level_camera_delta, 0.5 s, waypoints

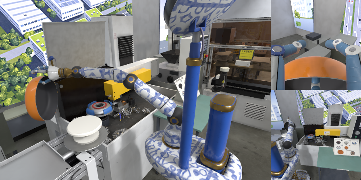R -608 258 939, -100 0 -5, -4 50 87, 48, tips 0 -32 146, 28 16 146, -28 16 146. Base. Camera 947, -1 38 93, 100 4 0

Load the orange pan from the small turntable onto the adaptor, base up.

R500498501500500500485t500501500i500500500m513493495 B510498500
